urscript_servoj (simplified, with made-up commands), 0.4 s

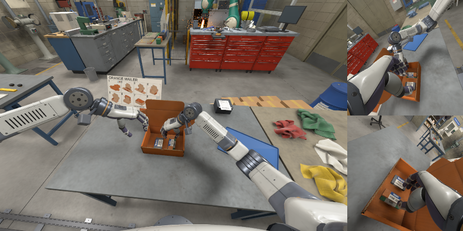R joints 41 19 -45 92 63 -79 -35, 520 -4 904, 0 0 -100, 14 99 0, 44, tips 15 17 124, 21 76 125, 4 77 125, -13 77 122, -27 79 109. L joints 84 64 -83 119 113 -52 -21, 436 136 1071, -12 -19 -97, -34 93 -14, 50, tips 15 -14 124, 21 -80 126, 4 -79 125, -12 -80 121, -28 -82 110. Torso joints 745. Base. Head -2 45. Camera 131 -4 1459, 71 -3 -70, -4 -100 0
right: servoj([0.7201, 0.3238, -0.7792, 1.6065, 1.1036, -1.3723, -0.6065])
right: rq_move(137)
right: set_thumb([0.015, 0.017, 0.124])
right: set_index([0.021, 0.076, 0.125])
right: set_middle([0.004, 0.077, 0.125])
right: set_ring([-0.013, 0.077, 0.122])
right: set_little([-0.027, 0.079, 0.109])
left: servoj([1.4650, 1.1228, -1.4528, 2.0710, 1.9728, -0.9101, -0.3680])
left: rq_move(122)
left: set_thumb([0.015, -0.014, 0.124])
left: set_index([0.021, -0.080, 0.126])
left: set_middle([0.004, -0.079, 0.125])
left: set_ring([-0.012, -0.080, 0.121])
left: set_little([-0.028, -0.082, 0.110])
set_torso([0.745])
set_base([0.000, 0.000, 0.0000])
set_head([-0.0430, 0.7819])

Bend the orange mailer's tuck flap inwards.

right: servoj([0.6830, 0.3832, -0.7247, 1.7958, 1.0760, -1.4143, -0.3769])
right: rq_move(80)
right: set_thumb([0.015, 0.006, 0.124])
right: set_index([0.021, 0.087, 0.125])
right: set_middle([0.004, 0.088, 0.125])
right: set_ring([-0.013, 0.088, 0.122])
right: set_little([-0.027, 0.090, 0.108])
left: servoj([1.4660, 1.1403, -1.4671, 2.1349, 1.7935, -0.7519, -0.2020])
left: set_thumb([0.015, -0.014, 0.125])
left: set_index([0.022, -0.080, 0.125])
